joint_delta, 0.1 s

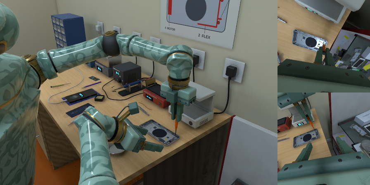R joints 100 20 -89 123 56 -95 -72, 555 43 83, 73 38 -56, 46 -89 1, 80. L joints 123 23 -103 70 -109 106 59, 651 151 91, 0 0 -100, 73 -69 0, 10. Torso joints 143. Base. Camera 520 -506 529, 0 89 -46, 100 -1 -2

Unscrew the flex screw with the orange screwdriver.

R500500500499500500500500 L486501519497477515772490 B500500500
